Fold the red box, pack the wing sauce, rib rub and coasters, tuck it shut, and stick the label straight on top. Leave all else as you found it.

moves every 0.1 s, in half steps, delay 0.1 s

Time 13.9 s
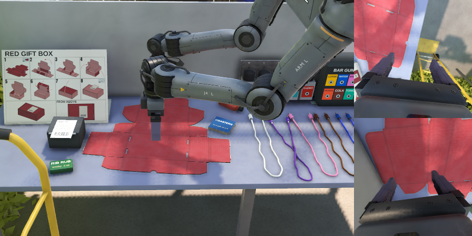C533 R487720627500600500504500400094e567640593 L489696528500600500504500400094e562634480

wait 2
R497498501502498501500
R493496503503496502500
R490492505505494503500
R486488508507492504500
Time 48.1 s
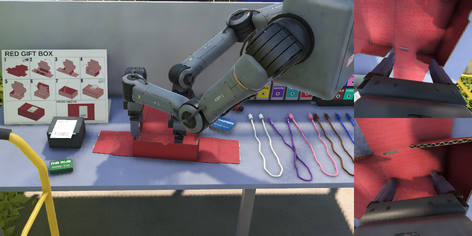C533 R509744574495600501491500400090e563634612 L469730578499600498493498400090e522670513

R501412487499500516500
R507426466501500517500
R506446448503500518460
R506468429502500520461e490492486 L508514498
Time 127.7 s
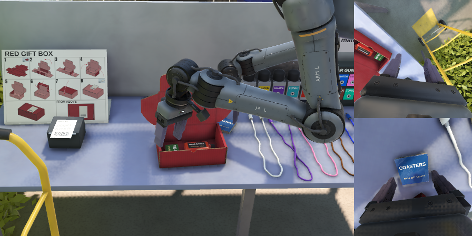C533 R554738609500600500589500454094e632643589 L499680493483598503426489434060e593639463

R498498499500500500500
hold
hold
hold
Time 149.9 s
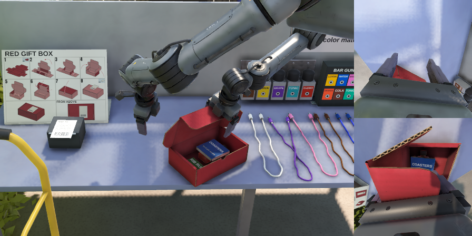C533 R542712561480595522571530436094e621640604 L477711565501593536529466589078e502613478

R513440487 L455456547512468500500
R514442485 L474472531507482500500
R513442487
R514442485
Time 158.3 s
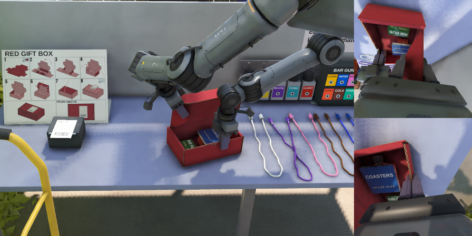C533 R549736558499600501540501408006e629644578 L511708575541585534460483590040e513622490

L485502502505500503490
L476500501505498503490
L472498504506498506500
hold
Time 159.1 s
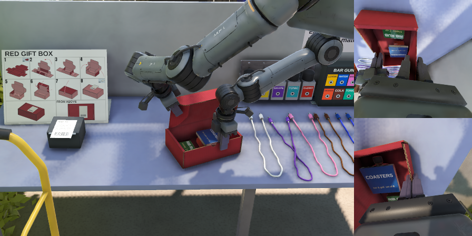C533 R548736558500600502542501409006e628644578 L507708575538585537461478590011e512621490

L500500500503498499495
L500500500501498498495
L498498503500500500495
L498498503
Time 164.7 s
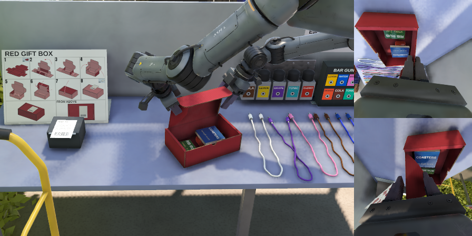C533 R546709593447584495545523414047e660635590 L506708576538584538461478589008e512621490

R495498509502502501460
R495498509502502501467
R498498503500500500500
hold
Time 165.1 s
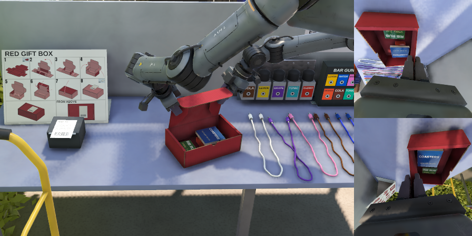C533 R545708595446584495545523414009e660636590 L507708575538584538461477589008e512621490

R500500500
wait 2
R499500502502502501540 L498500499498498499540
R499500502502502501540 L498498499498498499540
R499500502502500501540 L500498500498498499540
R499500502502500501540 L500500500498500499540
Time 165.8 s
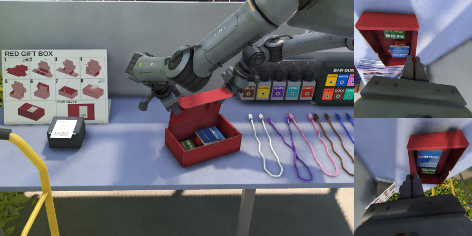C533 R545708595447585494545522414007e659636590 L507708575538584538461477589008e512621489

R500500500502502501540 L500500500500500500540
R498500499502502501536 L500498500500500500527
hold
hold
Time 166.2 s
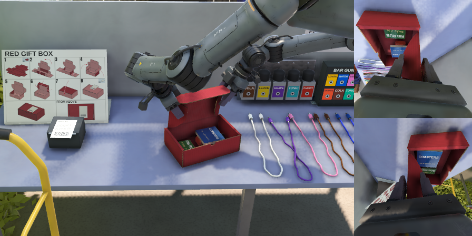C533 R545708595447585495545523414047e659636590 L507708575538584538461477589052e512621490

R500500500
hold
hold
hold
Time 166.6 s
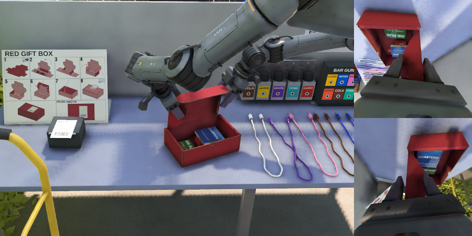C533 R545708595447584496544523414052e660636590 L507708575538584538461477589052e512621490

R501500498 L501502498500498500500
R506502494 L501504494502496501500
R509504489502502501500 L502504489503494502500
R510504487 L501504487505494503500
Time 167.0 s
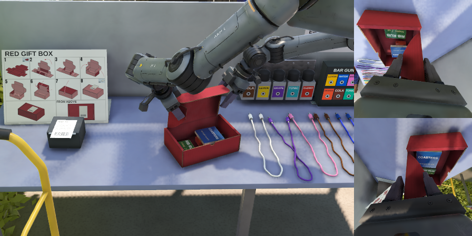C533 R546709594446584496544524413052e661635589 L507709574537584540459476588053e512622486

R516504493 L494504482503494502500
R527502502503502499500 L482504480
R535502508503502495500 L473502479500498504500
R539502510504502490500 L469500478496498510500
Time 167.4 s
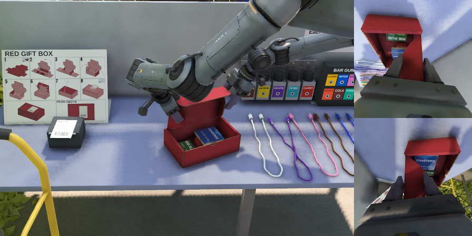C533 R552709593448585498543525413052e665633589 L504709570533584542457474587052e512623481

R534500514506502490500 L469500481494496510500
R526498516505502491500 L470498488495498509500
R523498516504504493500 L470498491496498510500
R522498518504504493500 L472498492496498510500
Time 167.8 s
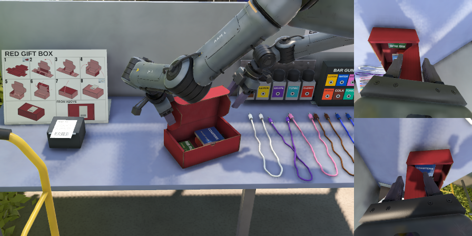C533 R558709597453588503543525413052e669631590 L496709567526588539458474587052e510622478

R519498512502502492500 L483500494497498505500
L491498499
hold
hold
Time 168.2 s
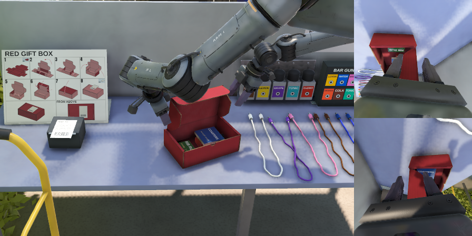C533 R560709598456590504543525413052e669630591 L494709566524589538457474587052e510621478

hold
hold
L503462499490508508460
L504422500481518516460
R499500502 L510410506477520521460
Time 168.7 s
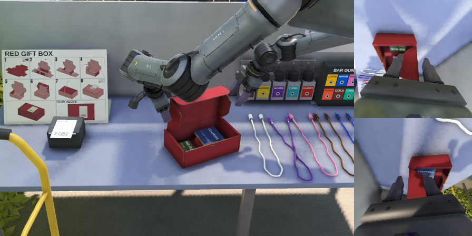C533 R560709598456590504543525413052e669631591 L495700566520593531465478591052e507619478

L526418511476520520500e469460542
L547436522474520519500e466448566
L562456533474520519460e474442588
L575482539475522518472e493444604
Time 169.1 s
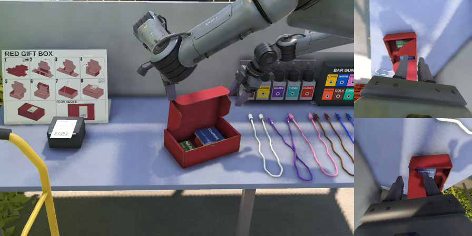C533 R560709598456590504543525413052e669631591 L504686571508599511481490598014e501609491

L578500541478520517500e511446612
L577514547485512512500e522456601
L571520549e528468581
L545514530e519484545
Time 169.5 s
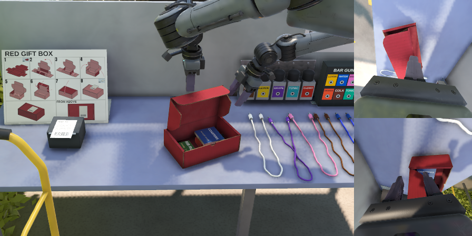C533 R560709598456590504543525413052e669631591 L521689581500600500491500600000e505599513

Le504494512
hold
hold
hold
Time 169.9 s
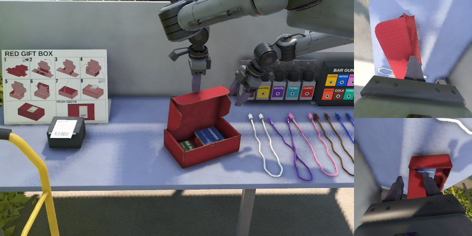C533 R560709598456590504543525413052e669631591 L522689582500600500491500600000e506599515

hold
L500510500
L499518502e502498504
L504518493e498496499
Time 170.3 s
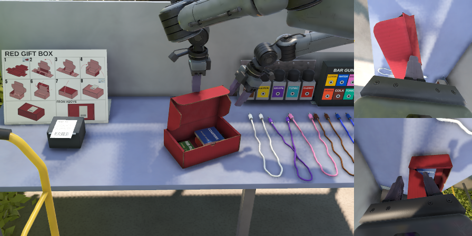C533 R560709598456590504543525413052e669631591 L523691582500600500491500600000e506599515

L509512482e491498488
L515514472e490506482
L514518469e491512476
L515520467e492514474
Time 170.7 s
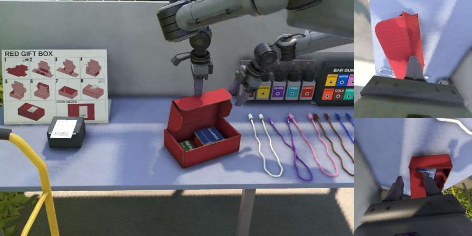C533 R560709598456590504543525413052e669631591 L525693577500600500491500600000e504599512

L517524466
L518528464
L517530466
L516532470
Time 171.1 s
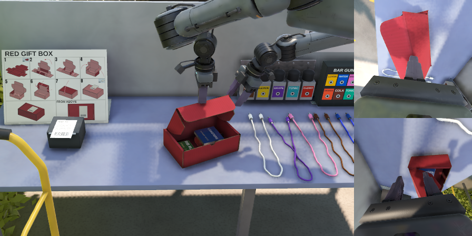C533 R560709598456590504543525413052e669631591 L529697570500600500491500600000e503602507

L513530475
L507520485
L501508494
hold
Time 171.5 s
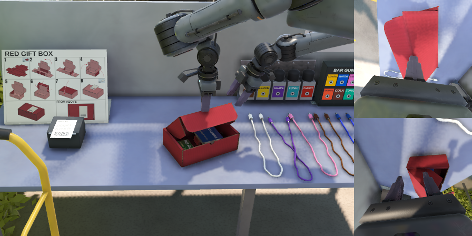C533 R560709598456590504543525413052e669631591 L531701567500600500491500600000e503605504

hold
R494504513503486495500 L508518486
R488508528506472490500 L517534473
R483510534508468486500 L518542471
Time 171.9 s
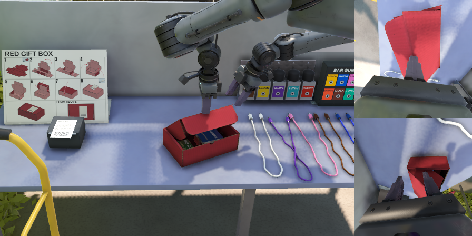C533 R559710601459591502553525419052e666632595 L532705564500600500491500600000e504607502

R482512529508468486500e452516529 L514544473
R478512524508468486500 L513546475
R475512522508468486500 L511548479
R473512521507468488500 L508548484
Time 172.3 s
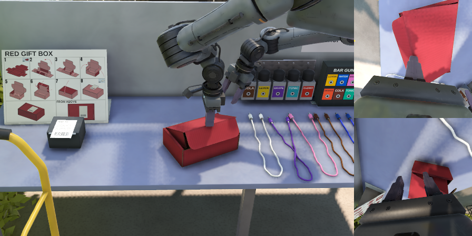C533 R554712607469595499574523436052e654635602 L535715559500600500491500600000e506611499

R473512516507468488500 L506542487
R471514513508468486500 L502524492
R468514511508468486500 L500504500
R467512508508468486500 L495474509
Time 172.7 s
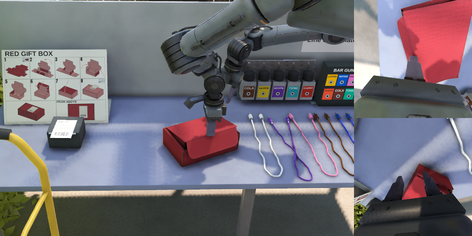C533 R547715610479598499589519458052e641637607 L536720557500600500491500600000e508614498

R468512506509468489500 L492450516
R466512502509468489500 L488442523
R468512499508468486500 L485442528
R465510495508468486500 L482444533
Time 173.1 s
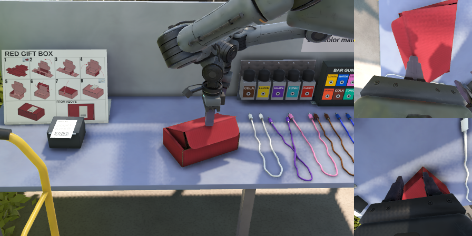C533 R540718611488599501598512483052e626637611 L534708562500600500491500600000e505609500

R466508493508470486500 L480448537
R469508490508470486500 L481450538
R471508489507470488500 L482454533
R484504492504482493500 L489470521
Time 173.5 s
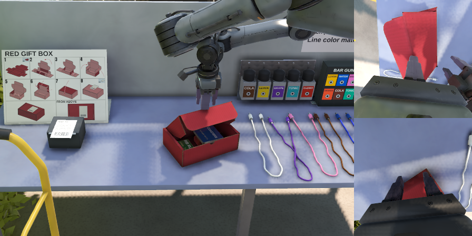C533 R533720609498600506600502507052e612635611 L529697569500600500491500600000e503603506

hold
hold
R500500500
hold
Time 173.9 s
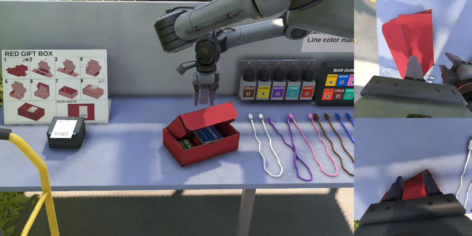C533 R533720609498600506600501509052e611635611 L529696570500600500491500600000e503603506

hold
R491502492500490500538 L496500491505500503540
R480504483501482498500 L493500484511500505540e480496467
R474502477501480498500 L491500480513498506540
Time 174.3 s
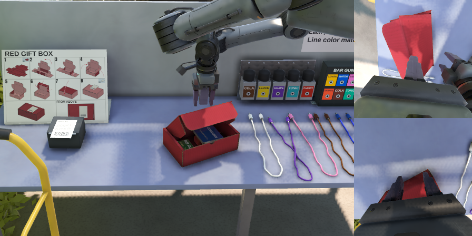C533 R530721607498600506599501516052e608635611 L528696569498600504491496600000e501602503

R477502481500480500500 L492498483512498507540
R480504483500480500500 L496500483510500506540
R479504480501480498500 L494500482513500506540
R475502480501478498500 L491498480513500506540
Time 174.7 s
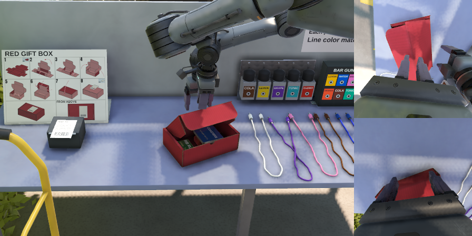C533 R525721603498600507595500531090e602633611 L527696565493599513491486599037e498603494

R477506481500480500500 L493500481511500505534
R481522486500486500500 L501510491507500504500
R484540488501490498500 L507520497
R483546490501490498500 L507524500
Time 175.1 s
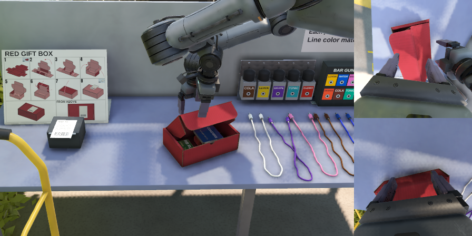C533 R521726599498600507591499542090e595631609 L526698562490598519491481598071e497604489

R483544490500490500500 L506528501498500499500
R491534485 L503534502490500494500
R499524483 L501536506486500492500
R502512489 L500532504500500500500
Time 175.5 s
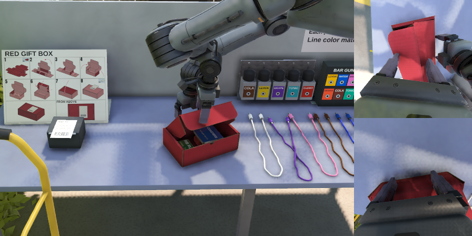C533 R519734596498600507589498546090e590630605 L527705563494599513491487599071e500607493

R500504496 L501530498516500508500
L500528496523500512500
L499526497525500513500
L499530502521500511500
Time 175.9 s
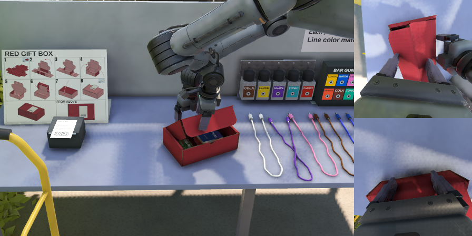C533 R518735596498600507589499546090e589630605 L527711563486595527492472596071e500609485

L497534505516500508500
L498532503516500508500
L501528498518500509500
L504524493514500508500
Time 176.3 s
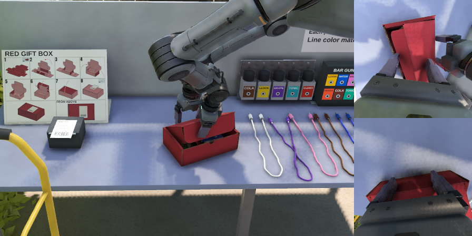C533 R518735596498600507589499546090e589630605 L527718563480590539494460591071e501611483

R501500498 L503520495507500504497
L502512497503500502496
L500504500502500501509
L500500500
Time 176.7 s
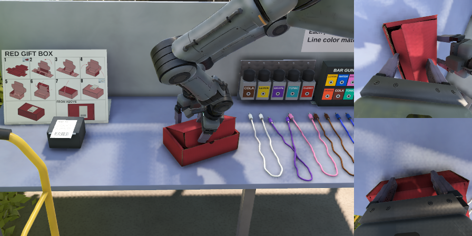C533 R519735596498600507589499546090e590630605 L528721562478588542495456590071e502612483

hold
hold
hold
hold
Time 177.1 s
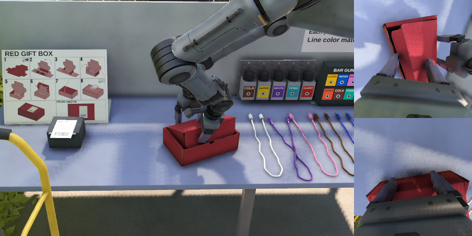C533 R519735596498600507589499546090e590630605 L528721562478588542495456590070e502612483

hold
hold
hold
L501502503
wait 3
L503506499495502497500
L507512497490504494500e503500511
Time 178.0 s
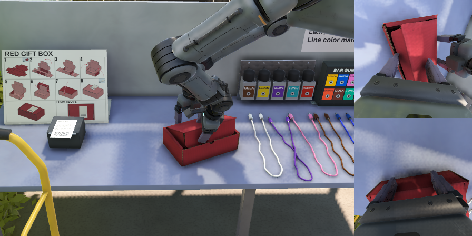C533 R519735596498600507589499546090e590630605 L528721562478588541495457590070e502613483

L506510494480502490500
L504506493471502487500
L502508492467500485500
L504514490467500485500
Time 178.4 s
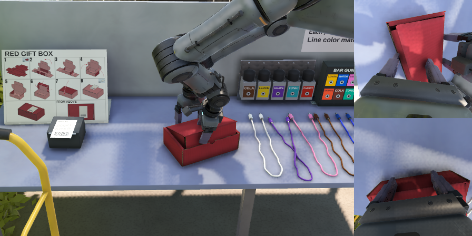C533 R519735595498600507589499546090e590630605 L529723561487595527494472596070e504614488

L505520489467500485500
L504524490470500484500
L504526493480500490500
L502526497
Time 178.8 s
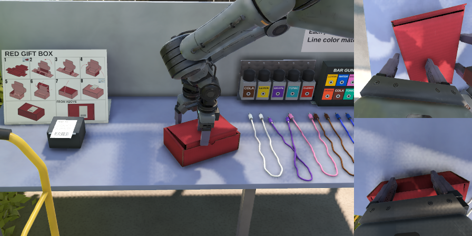C533 R519735596498600507589499546090e590630605 L529727559498600505492495600070e510616498

L502518497
R500498500 L501502498
R500480504 L501482498
R499460509500502500500 L500462500
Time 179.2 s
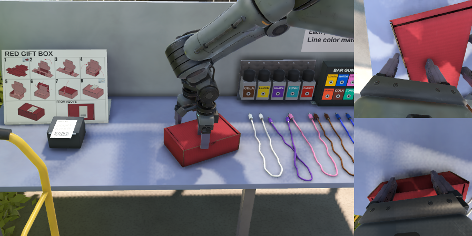C533 R519734596498600507589499546090e590630606 L530729559499600503492497600070e510616498

R497452512 L496452502
R497456512e517504510 L497454501
R499474506 L500472500
R500492500
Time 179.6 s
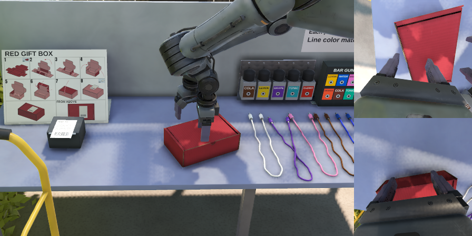C533 R518724598498600507589499546090e594631608 L530719559498600504492496600070e506613496

hold
R500500500
R501498498500504500460 L497498498502498501460
R506488490497516501460 L475486487509496505460
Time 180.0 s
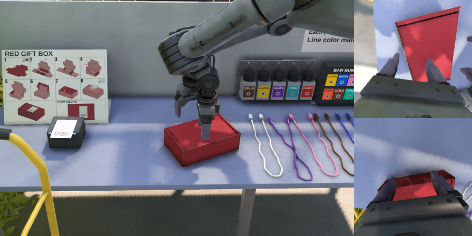C533 R518724598498600507589499545090e594631608 L530719559498600503492496600070e506613495

R513476480493528503460 L450474471515492509460e458476434
R517472473491534504500 L437472461519492512500e454470418
R522476471492534502500 L435478460520492513469e462472413
R522480469493534500460 L434482462521492511500
